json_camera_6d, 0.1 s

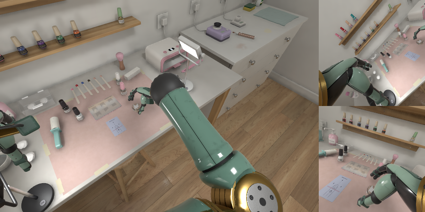R -99 -4 681, -48 69 54, -55 -72 43, 64, tips 13 1 105, 18 77 105, 3 78 105. L -259 72 308, 0 63 77, 62 61 -50, 81, tips 13 10 103, 18 -89 104, 3 -89 105. Camera 591, 0 -63 -77
{"right": {"position": [-0.099, -0.004, 0.681], "rotation": [-0.687, 0.088, -0.722, -0.546, -0.717, 0.432], "gripper": 0.064, "thumb": [0.013, 0.001, 0.105], "index": [0.018, 0.077, 0.105], "middle": [0.003, 0.078, 0.105]}, "left": {"position": [-0.259, 0.072, 0.308], "rotation": [0.788, -0.475, 0.391, 0.615, 0.611, -0.498], "gripper": 0.081, "thumb": [0.013, 0.010, 0.103], "index": [0.018, -0.089, 0.104], "middle": [0.003, -0.089, 0.105]}}

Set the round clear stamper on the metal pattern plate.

{"right": {"position": [-0.100, -0.017, 0.710], "rotation": [-0.689, 0.088, -0.720, -0.541, -0.723, 0.430], "gripper": 0.064, "thumb": [0.013, 0.001, 0.105], "index": [0.018, 0.077, 0.105], "middle": [0.004, 0.078, 0.105]}, "left": {"position": [-0.259, 0.071, 0.310], "rotation": [0.788, -0.475, 0.392, 0.615, 0.611, -0.498], "gripper": 0.081, "thumb": [0.013, 0.010, 0.103], "index": [0.018, -0.089, 0.104], "middle": [0.003, -0.089, 0.105]}}
